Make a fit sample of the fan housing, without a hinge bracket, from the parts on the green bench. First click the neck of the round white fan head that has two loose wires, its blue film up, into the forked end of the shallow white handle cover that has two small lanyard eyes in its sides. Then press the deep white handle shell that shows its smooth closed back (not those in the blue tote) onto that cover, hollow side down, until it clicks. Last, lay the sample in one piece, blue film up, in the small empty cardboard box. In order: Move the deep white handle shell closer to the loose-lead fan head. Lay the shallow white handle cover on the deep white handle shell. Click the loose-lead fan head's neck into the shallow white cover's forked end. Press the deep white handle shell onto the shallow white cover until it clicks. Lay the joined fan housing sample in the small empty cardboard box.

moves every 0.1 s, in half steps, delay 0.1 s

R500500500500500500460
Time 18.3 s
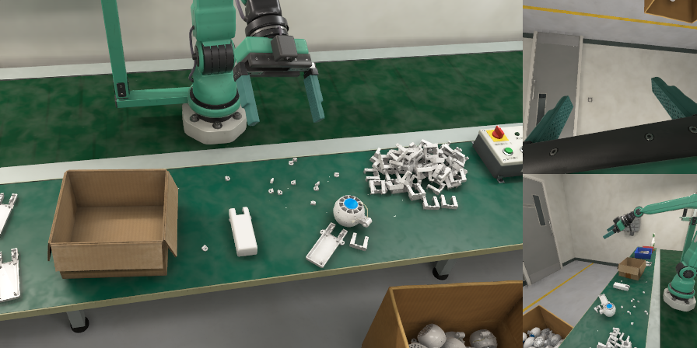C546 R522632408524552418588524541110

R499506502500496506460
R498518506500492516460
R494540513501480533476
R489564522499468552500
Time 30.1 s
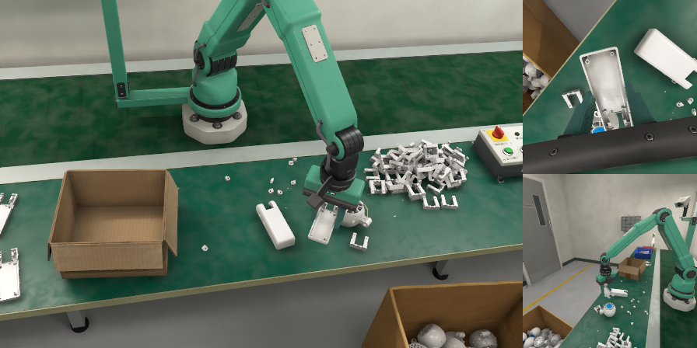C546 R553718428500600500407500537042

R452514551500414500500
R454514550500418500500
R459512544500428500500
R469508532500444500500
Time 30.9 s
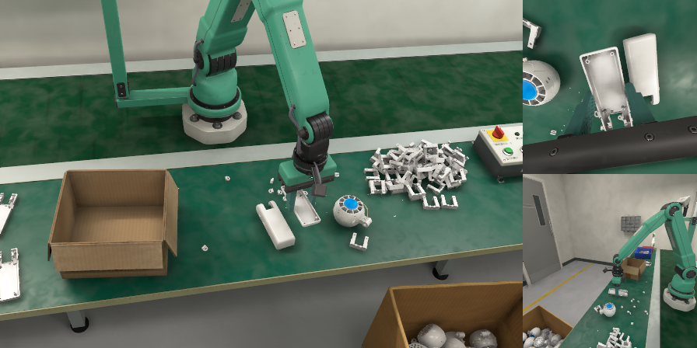C546 R541721441500600500407500462042

R500500500500500500500
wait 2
R493502496
R483504493
R465508485
R453514480
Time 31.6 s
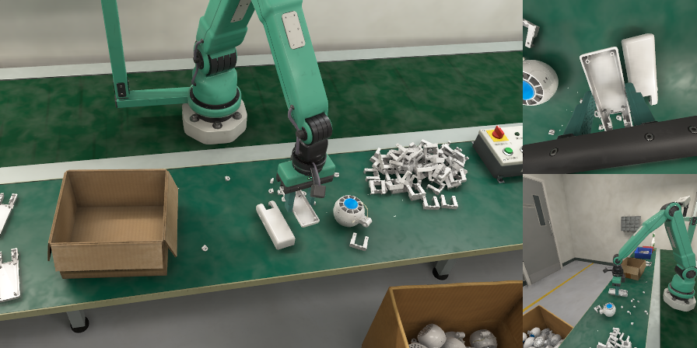C546 R539721441500600500408500461042

R446518477
R449522476
R459522483
R475522489
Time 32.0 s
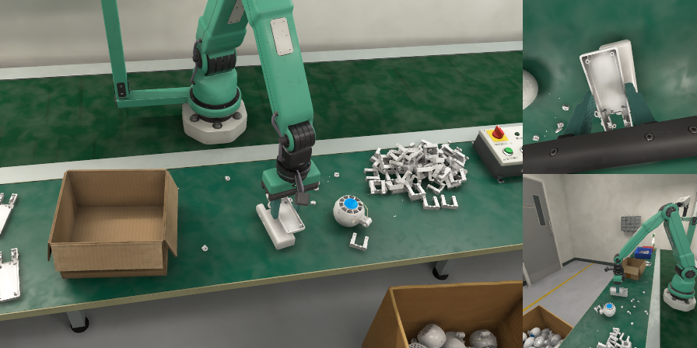C546 R531724437500600500408500462042

R488516495
R496512499500500500520
hold
R500504500
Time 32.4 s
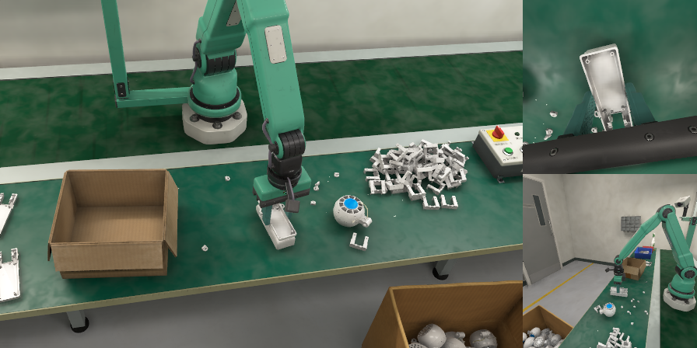C546 R528727436500600500408500461048

hold
hold
hold
R500492500
R500482500
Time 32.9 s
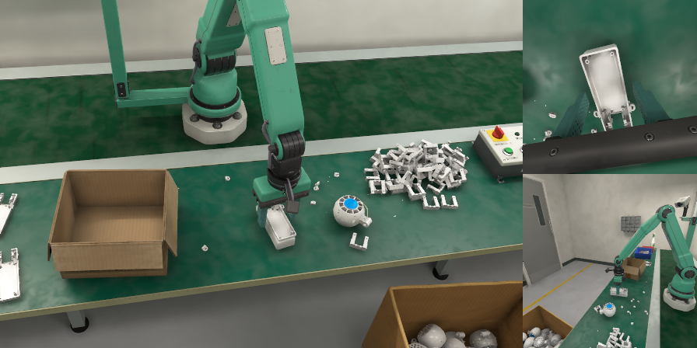C546 R528727436500600500408500462062

R506466502498504499500
R514456505496510499540
R535450509491526495540
R555454516485544490540
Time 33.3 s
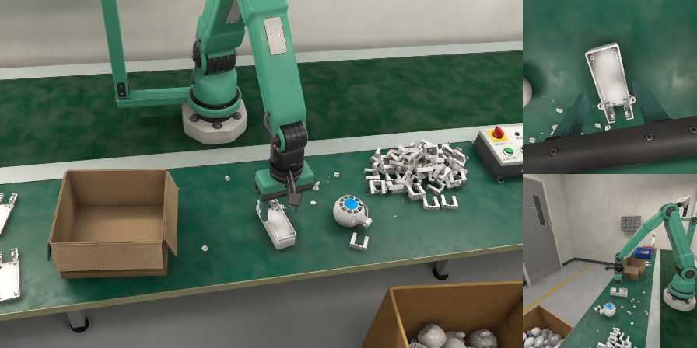C546 R529723436500600499407500463062

R580466525482562481527
R596476531480574474500
R608484534484582467500
R614486537489584461500
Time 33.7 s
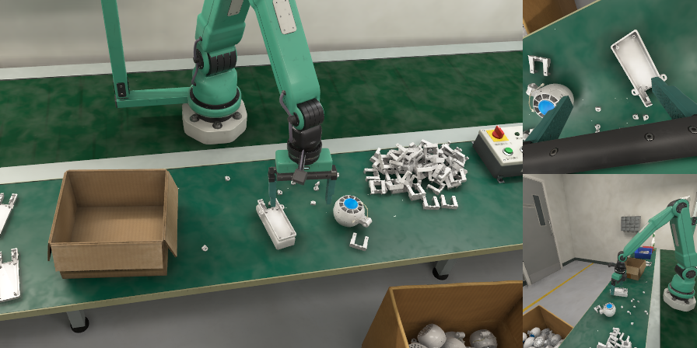C546 R540716440507599488400506494110

R611488537493582457500
R607488536497574455500
R587490531500560460500
R567492524502544470500
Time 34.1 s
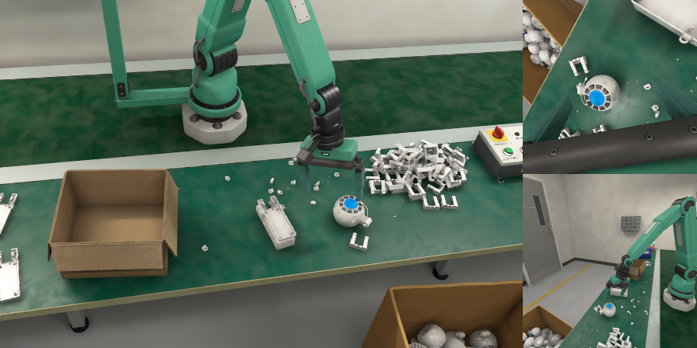C546 R558714445521595476413530539110

R541496517503526481500
hold
R509500505
hold
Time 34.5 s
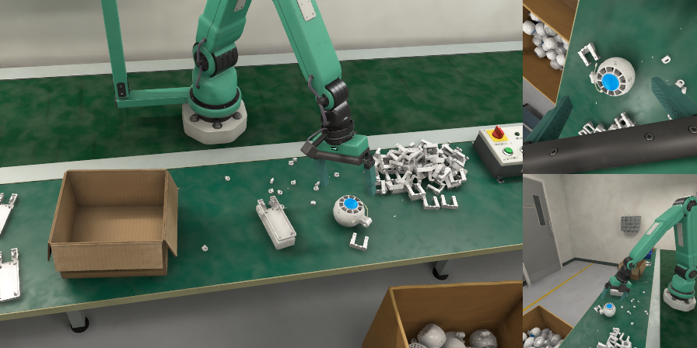C546 R567713448529591472427540556110

hold
hold
R504506498505500504500
R507512495511500509500
R512524489518500519500
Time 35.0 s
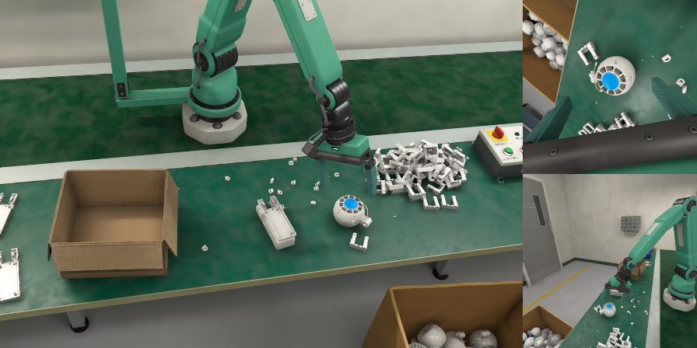C546 R567714448528592473427539556110

R516534485526500528500
R519544482533500535500
R519552482535502536500
R515554486529502531500
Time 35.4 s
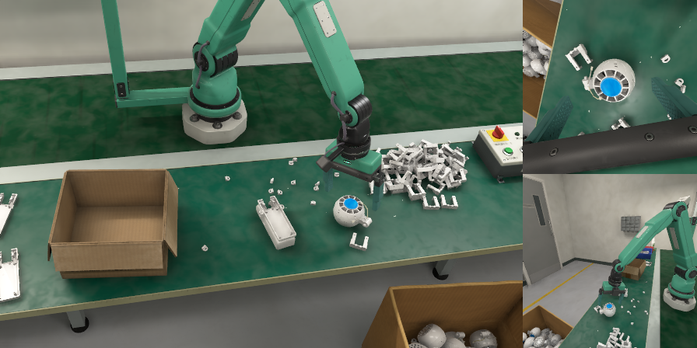C546 R570719446513598488422517561110

R511552491520500520500
R507544495511500512500
R503534497
R501522498
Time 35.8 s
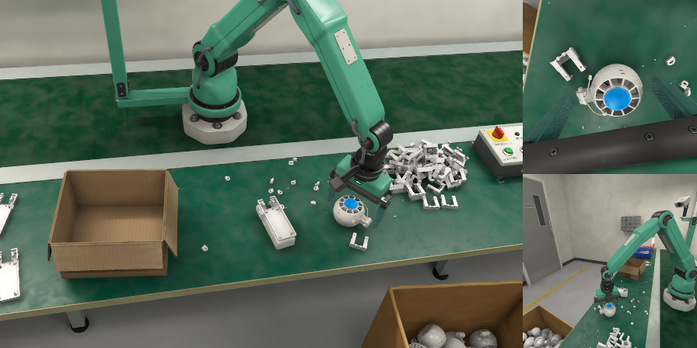C546 R572727444501600499422501562110

R500512500500500500460
R500506500500500500460
R500502500500500500460
R500500500498500499460
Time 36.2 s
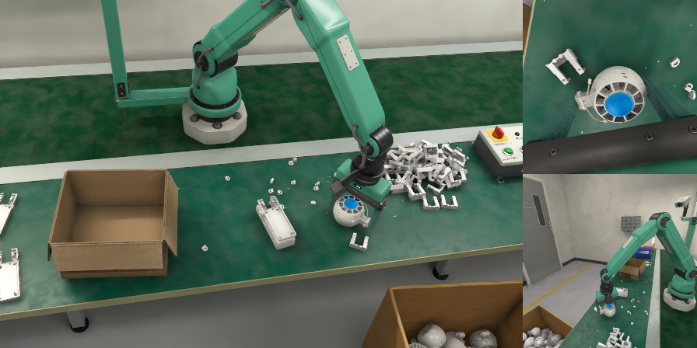C546 R572730444500600500422500562091

R500500500498500499490
R500500500500500500490
R500500500500500500490
hold
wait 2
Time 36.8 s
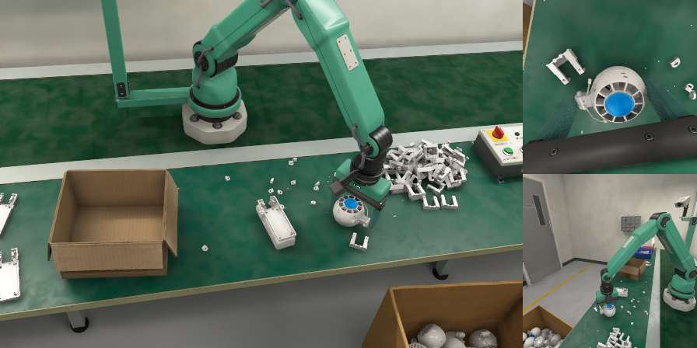C546 R572730444500600500422500562090

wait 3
R500492500
R497480500
R489464501497502497500
R476452503494508495500
R452444509488514487500
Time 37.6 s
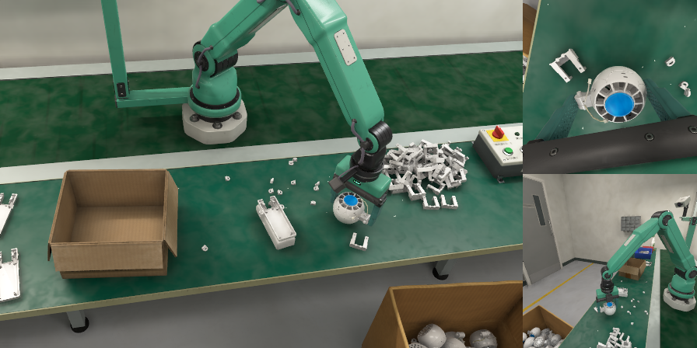C546 R571727444501600499422501562090

R428444512482522481500
R403452516477528477500
R387460520477532477500
R375472524486534485500
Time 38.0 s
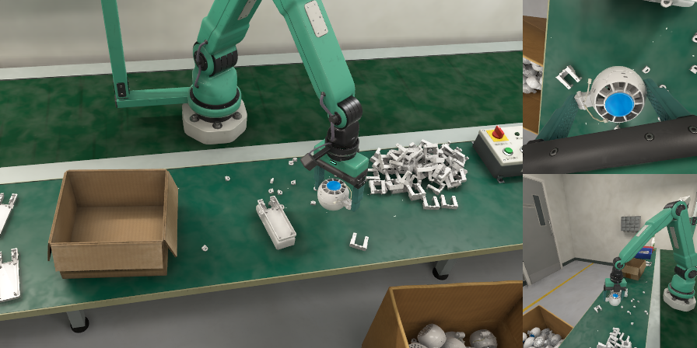C546 R559717446511599487432517571090

R367484527498536496500
R363498529513536509500
R365508533525536517500
R380518530530532518500
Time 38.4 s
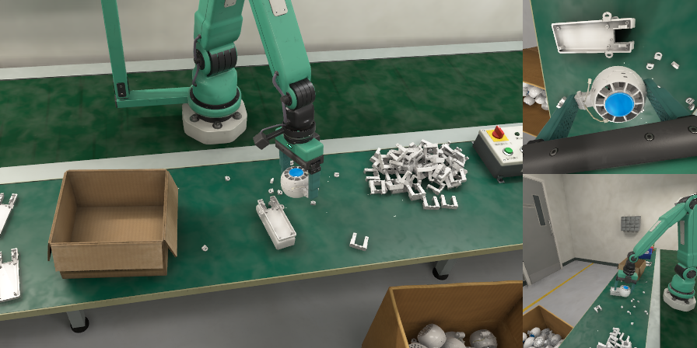C546 R540715450512598483447521582090

R401524525528526517500
R432530517522518511500
R458530511
R480526504
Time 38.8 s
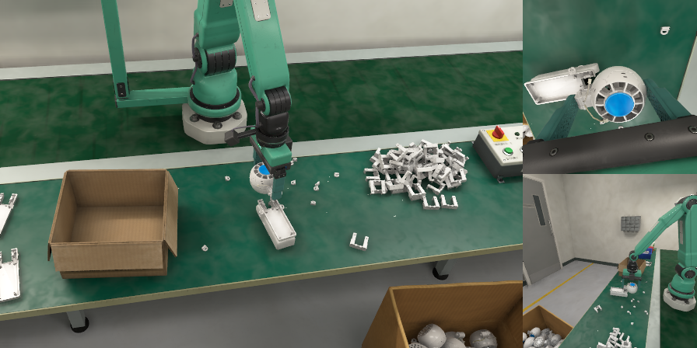C546 R522718455501600497460503592090

R493520502502502501500
hold
hold
hold
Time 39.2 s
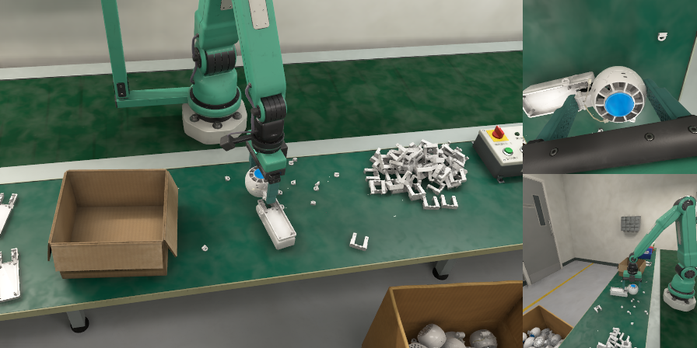C546 R519722456500600500462500592090

hold
R500502500
R500504500
R500508500
R500512500500498500500
R500514500
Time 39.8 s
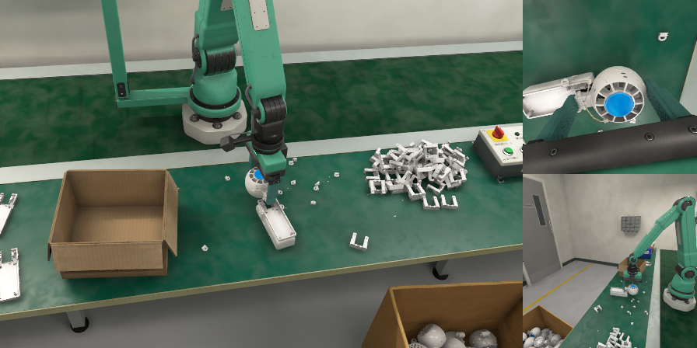C546 R520723456500600500462500592090

R500516500
R500514500
R500512500
R500510500
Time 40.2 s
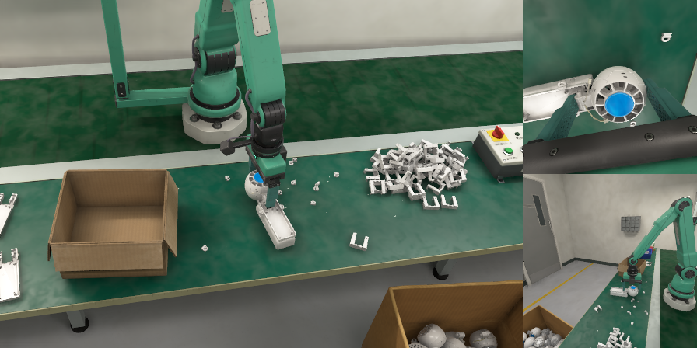C546 R520726456500600500461500592090

R500508500
hold
hold
hold
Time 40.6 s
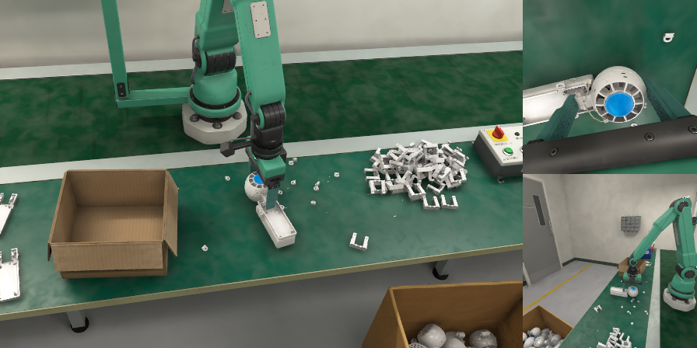C546 R520727456500600499461501592090

R500496500
R499490502
R500476500
R500466500
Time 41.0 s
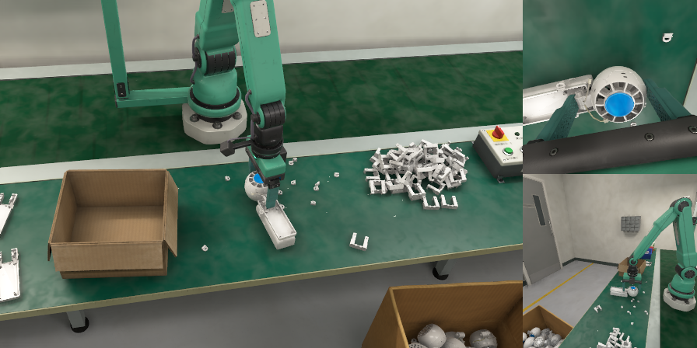C546 R520726456500600500461500592090

R500466500
R500474500
R500484500
hold
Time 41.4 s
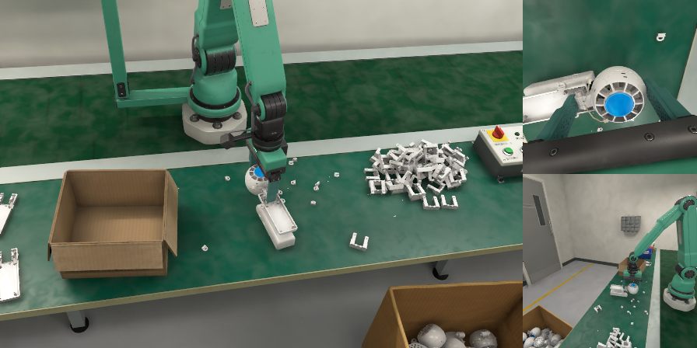C546 R519721456500600500461500592090

hold
hold
R496500489500502500500
R493500475500504500500
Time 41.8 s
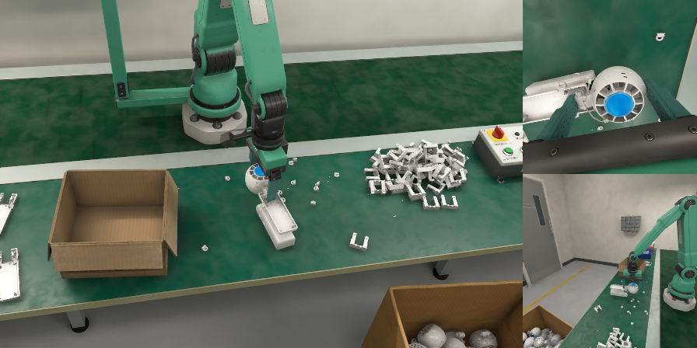C546 R519720456500600500461500592090

R486500453502508501500
R480500432502512501500
R474500408502516501500
R469500393500518500500
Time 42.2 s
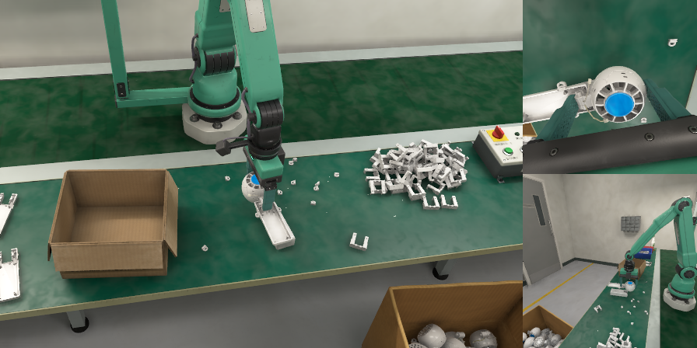C546 R517720447500600501466499594090

R467502386500518500500
R467506389500518500500
R471516405500516500500
R478528425500512500500
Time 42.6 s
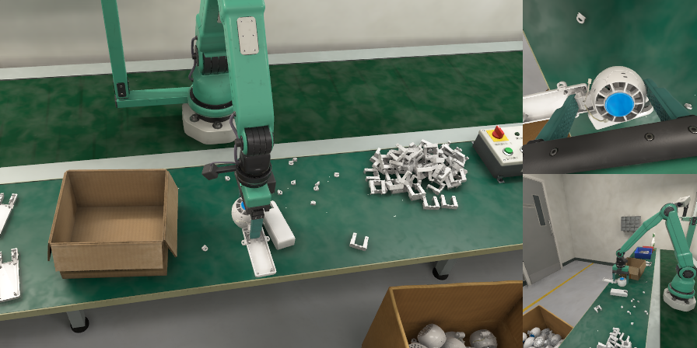C546 R512720431500600501475499597090

R486540453500508500500
R494544473
R498538490
R500528497
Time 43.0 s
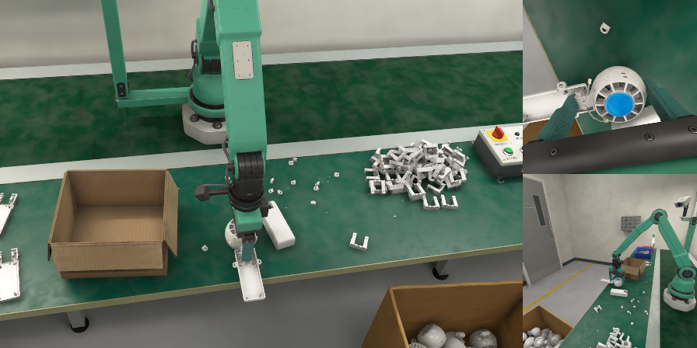C546 R509726421500600502481498598090

R500516500
R500510500500500500514
R500504500500500500510
hold
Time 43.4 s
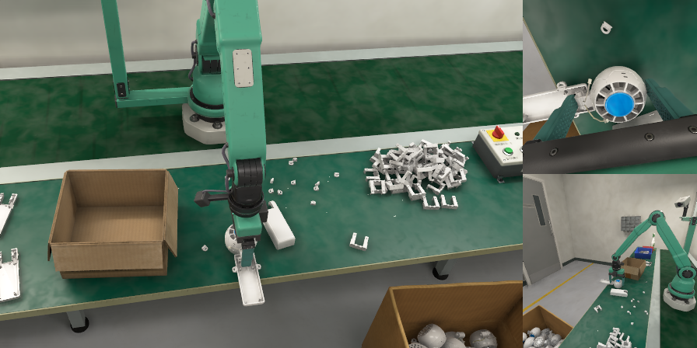C546 R509730420500600502481498598094

hold
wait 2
R500490500
R500478500
R501460498502496501500
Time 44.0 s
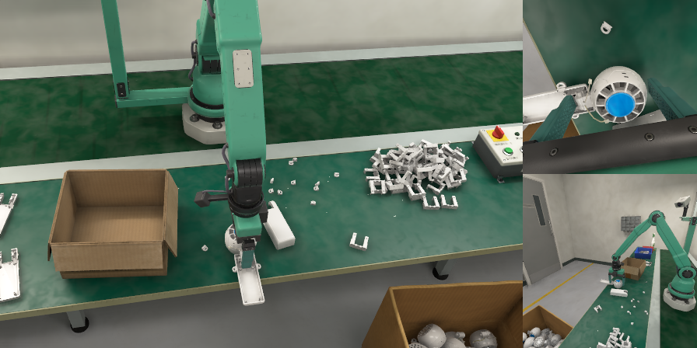C546 R509730420500600502481498598100

R500448497504490501460
R501444493510476501500
R502450489517460502500
R503468481527440500500
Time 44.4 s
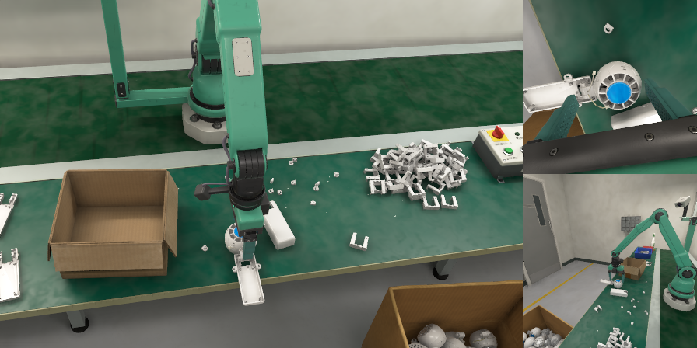C546 R509724420499600503478497597092

R504486477535424496500
R504498474540414490500
R505502473544410486500
R505502473544410480500
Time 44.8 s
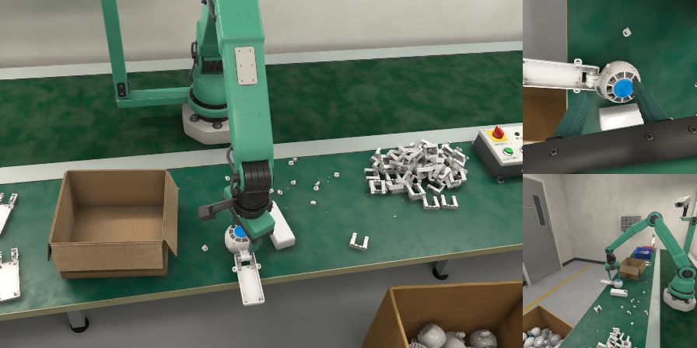C546 R510718416496598521440481577060

R507502471545412476500
R505502473546414469500
R505502473547418464500
R504500474544426465500
